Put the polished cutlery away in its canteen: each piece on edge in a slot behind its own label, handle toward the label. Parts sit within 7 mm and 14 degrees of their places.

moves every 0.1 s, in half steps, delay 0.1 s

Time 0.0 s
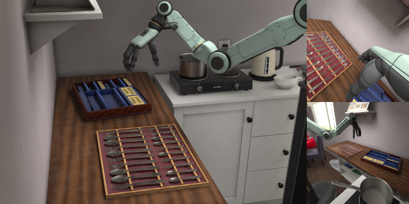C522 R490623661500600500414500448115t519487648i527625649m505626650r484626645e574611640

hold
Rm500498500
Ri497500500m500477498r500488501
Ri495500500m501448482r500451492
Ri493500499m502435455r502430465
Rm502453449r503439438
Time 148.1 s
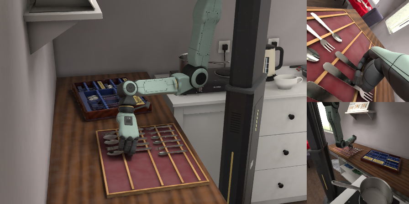C522 R475696593482598501522506403000t522544628i525569630m508552582r487548574e548637664

R500500500
R500498500m500500496r500501497
R500496500
R500494500
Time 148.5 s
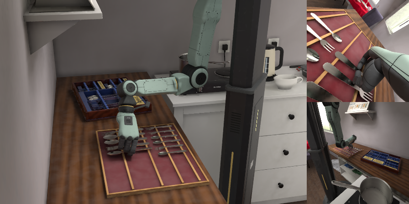C522 R475696593482598501522506403000t522544628i525568629m508552578r487549570e548637664

R500492500t501503499m500502499r500501498
R500488500t501504499i500498500m500502499
R499474502m500502499r500501498
R498460508r500502499
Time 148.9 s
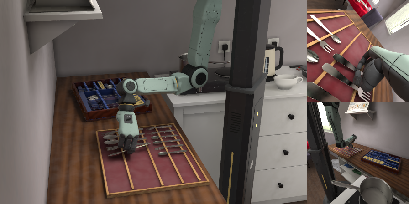C522 R475693593482598501522506403000t522544629i525567630m508554577r487550568e548637664

R492444525500502500500i500497499
R485436546t500504498
R478450569
R471470588500500500500
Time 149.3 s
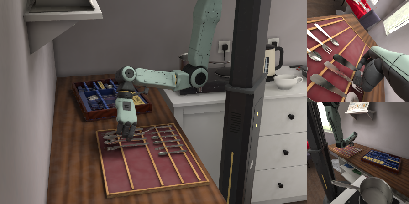C522 R472680603481598501522505402000t522544629i525567630m508554576r487552568e548637666

R469486598499502502500
R469496598
R471498599502502501500
R469498598
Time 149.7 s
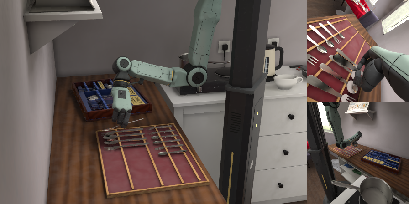C522 R465678625480598500520504402000t522544629i525567630m508554576r487552568e548637669

R468498600502502501500
R468498600
R468500600502502501500t501505497
R469500598
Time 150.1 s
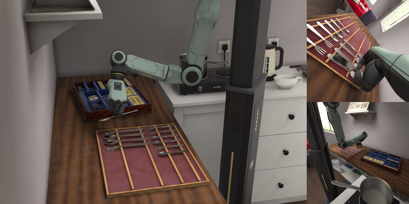C522 R459678644480598500519504402000t522544629i525567630m508554576r487552568e545636671

R469498598502502501500
R466498599501502503500
R468498600
R468498600502502501500
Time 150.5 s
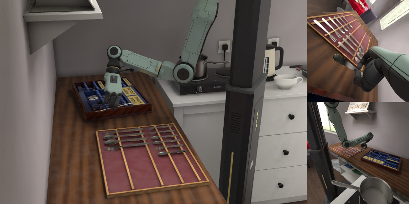C522 R451677668478598499518503402000t522544629i525567630m508554576r487552568e535634678

R468500600
R469500598502502501500
R469498598
R469498598501502503500
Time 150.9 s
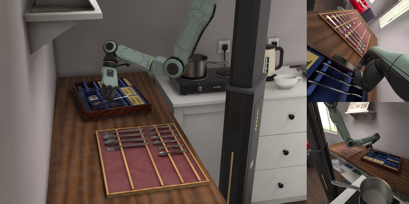C522 R444677690478597500517503401000t522544629i525567630m508554576r487552568e525630686

R469498598
R469498598500502500500
R469498598500502500500
R470498596501502503500
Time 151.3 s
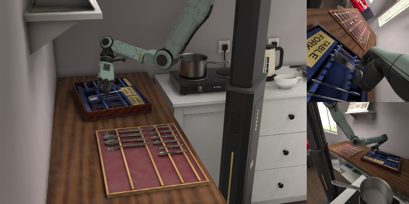C522 R437677712477597499516502401000t522544629i525567630m508554576r487552568e514622699

R469500594
R471502588502502501500
R481512564502502501500i500498500
R489522537
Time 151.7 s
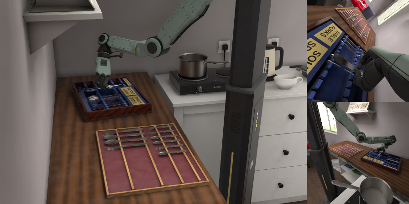C522 R432678730476597499514502401000t522544629i525567630m508554576r487552568e506613709

R496518514
hold
hold
hold
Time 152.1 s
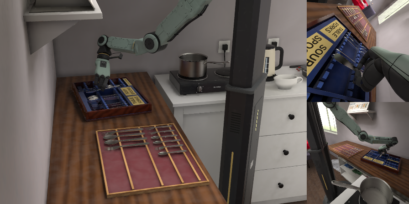C522 R431681733476597499514503401000t522544629i525568631m508554576r487552568e504610713

R500514500502502501500
R500530500
R500532500
R500524500t501504498
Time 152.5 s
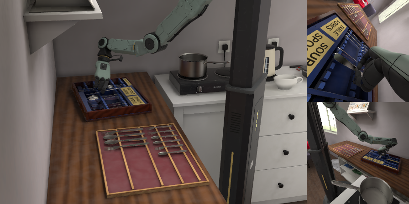C522 R431686733476597500513504401000t522544629i525568631m508554576r487552568e503609713

R500516500t500501499i500499500
R499510502t500499500i500501500
hold
Rt500499500i500502500
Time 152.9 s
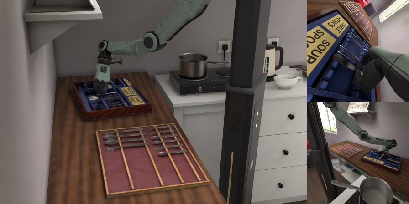C522 R430688733475597500513504401000t522544629i525568631m508554576r487552568e502608714

R499502502t500498500
Rt500496500i499504500
R498500504t500497500i499504500
R498500504i499504500
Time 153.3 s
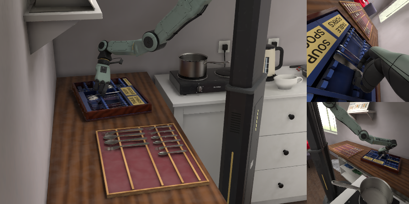C522 R430688733476597500513504401003t522540629i524571630m508554576r487552568e502608714

R498500504
R498498504
R497496505
R497494505m500499502r500499502
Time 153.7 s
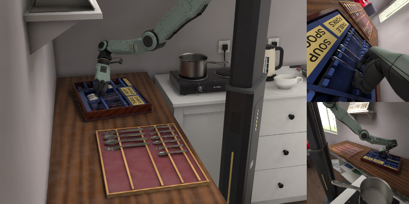C522 R430688734476597500513504401005t522540629i524574630m508554576r487552568e501607715

R499488506i500499500m500499506r500498506
R500482504m500498509r500497508
R500488500m500499509r500498508
Rm499500507r500499506
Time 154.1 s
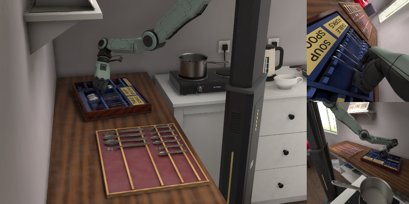C522 R430685735475597500513504401004t522540629i524573630m508552584r487549574e502607715

Rm500500503
Rm500500502r500500502
R500496500
R503480493
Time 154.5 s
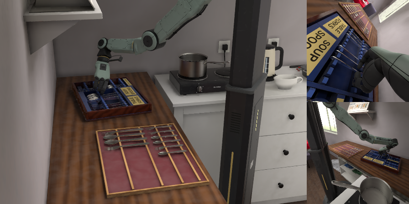C522 R430685735476597500513504401003t522540629i524573630m508552588r487549579e502607715

R507466481m500501501
R514472456
R521488432
R526498417501498498500
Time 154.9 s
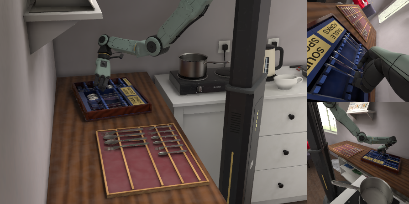C522 R433680726475597501513504401004t522540629i524573630m508553590r487549579e508616707

R531500406
R532500400499498497500
R534502396499498497500
R533502398i500501500
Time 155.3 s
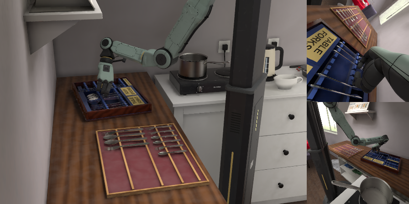C522 R440679705477597502515505401004t522540629i524573630m508553590r487549579e519626693

R535502399498496499500
R533502398499496497500
R532504400
R532504400t500499500
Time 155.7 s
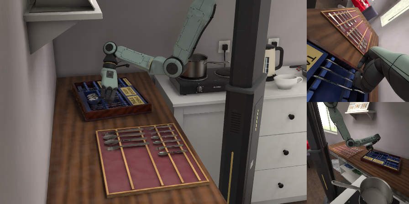C522 R447680682478598502516506401004t522540629i524574630m508553590r487549579e530632682

R534504401498498499500
R534504401
R532504400501498498500
R532504400
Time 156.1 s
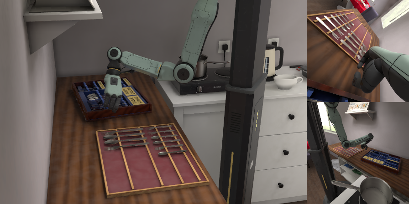C522 R455681660479598503517506402005t522539629i524574630m508553590r487549579e540635675

R532504400498498499500
R532504400498496499500
R532504400
R532504400498498499500i500501500
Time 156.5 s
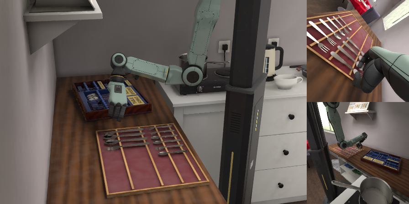C522 R462681637480598503519507402005t522539629i524574630m508553590r487549579e547637670

R532506400
R532506400498498499500
R532506400499498497500
R528512409
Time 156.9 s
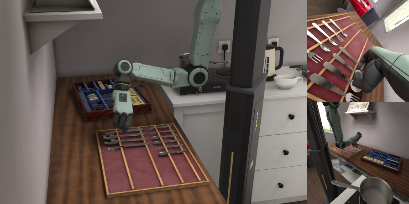C522 R470683615481598504521508402006t522539629i524575630m508553590r487549579e550637668

R520520430
R513524455497498501500
R504524482
R499518497
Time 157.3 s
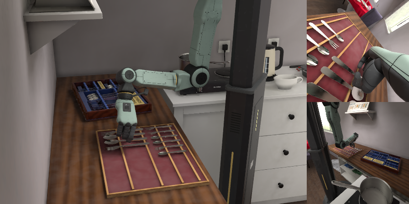C522 R473688604481598503521508403006t522539629i524575630m508553590r487549579e550637667

R497510501498500499500
hold
hold
hold
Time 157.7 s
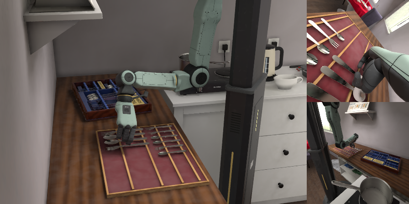C522 R473689604481598503521507403006t522539629i524575630m508553590r487549579e550637667

R500516500498500499500
R499530502498498499500i500499500
R497530501
R498522499t500501500
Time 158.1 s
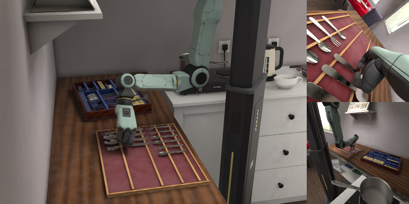C522 R472694604482598502522506403006t522539629i524574630m508553590r487549579e549637667

R500516500i500499499
R501510503t501504499i501497499m500500497r500500497
R501504503t500499500i500499500m499500500r500500501
R500502500t500501499i500498500m500500499r500500499
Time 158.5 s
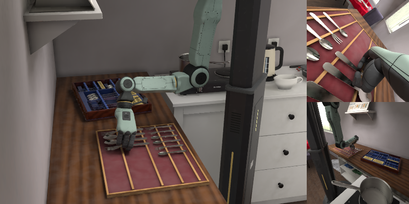C522 R472696605482598502522506403002t522541628i525572630m508553588r487549578e550637667

Rt500499501i500500501m500500502r500500502
Rt500504501i500496501
Ri500496501
Rt500505500i500495500
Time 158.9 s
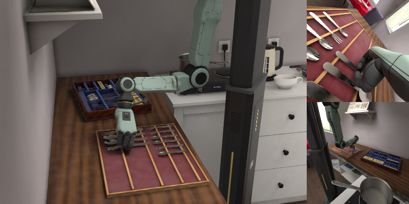C522 R472696604482598502522506403000t522542629i524570631m508553590r487549580e550637667

Rt500500499i500499499
Rt501502498i501497498m500500498r500500498
Rt501503497i501496497m500499496r500500496
hold
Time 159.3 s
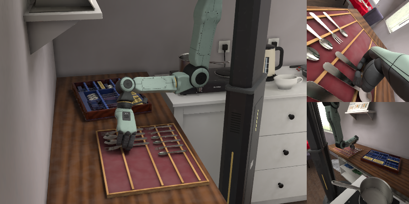C522 R472696604482598502522506403000t522543628i525569631m508553588r487549578e550637667

Rt500504498m500500496r500500496
Rt500504499m500500496r500500497
Rm500500496r500500497
Rm500500496r500500497
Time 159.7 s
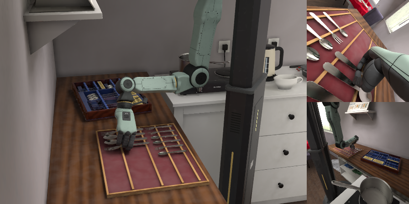C522 R472696605482598502522506403000t522543628i525568630m508552583r487549574e550637667

R500498500
R500496500m500500496r500501497
R500496500
R500494500
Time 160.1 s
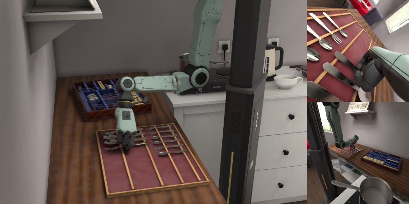C522 R472696605482598502522506403000t522544628i525568630m508552578r487550570e550637667

R500492500i501497499m500501499r500501498
R500488500m500502499
R501476503t501504498i500497500r500501498
R499462506m500501499r499501499
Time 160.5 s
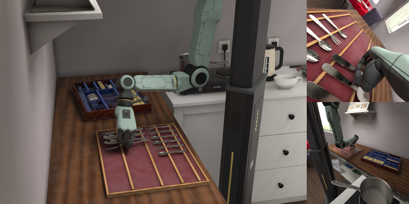C522 R472692605482598502522506403000t522544629i525567630m508554577r487551568e550637667

R492446521
R485438541
R478448565498502499500
R474466583
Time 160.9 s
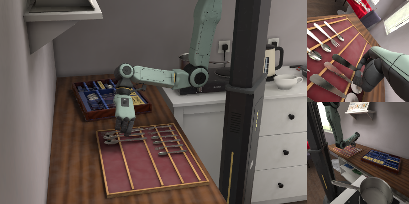C522 R469681613481598501522505403000t522544629i525567630m508554576r486551568e549637668

R471484593
R470494596
R470496596503502499500
R470498596
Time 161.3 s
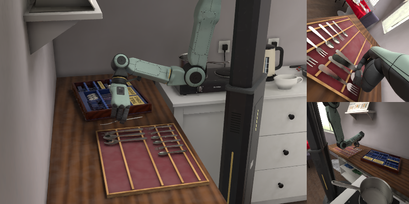C522 R463678634482598500521504402000t522544629i525567630m508554576r486551568e546637670

R470498596501502498500
R472498597
R472498597
R470498596502502501500
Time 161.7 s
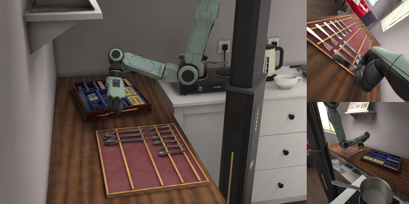C522 R457677655482598500520504402000t522544629i525567630m508554576r486551568e539635674

R468498595
R471500595
R470498596501502498500
R468498595500504500500
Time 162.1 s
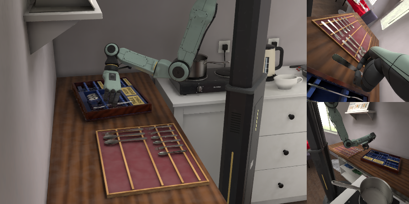C522 R450677676482598500519503402000t522544629i525567630m508554576r486551568e530633681

R466500595501506503500
R467500593501508503500
R470500592
R475502585
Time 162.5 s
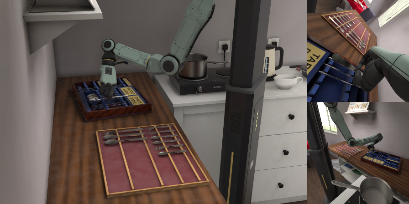C522 R443677697481598500515502401000t522544629i525567630m508554576r486551568e521628690

R484514561503498499500
R493524532502494496500
R499516511
R502504501
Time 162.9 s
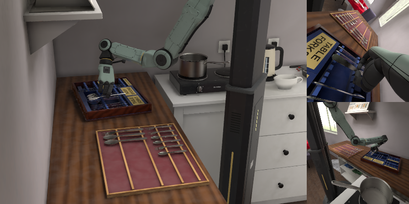C522 R441681706483598499517502402000t522544629i525567630m508554576r486551568e516624695

hold
hold
R500516500502500501500
R498530499
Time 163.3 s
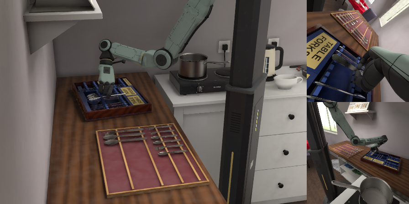C522 R441682706482598500517503402000t522544629i525567630m508554576r486551568e516624695

R498530499502500501500t501505497
R500524500t501504498i500499500
R503518499t500501499
R500512500t500499500i500501500
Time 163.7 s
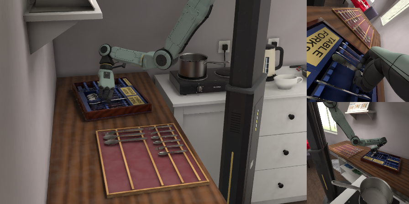C522 R441688706482598501517504402000t522544629i525567630m508554576r486551568e516625695

hold
Rt500499500
R499500502t500498500i500501500
R498500504t500496500i499504500
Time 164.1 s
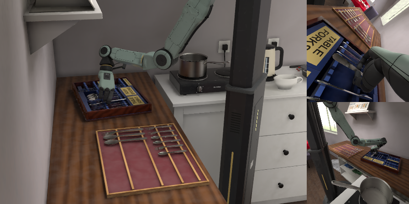C522 R441689706482598501517504402000t522542629i525568630m508554576r486551568e516624695

Rt500497500i499504500
R500500504i499504500
R499498506i500502500m500499504r500499503
R497496505m500500507r501498507
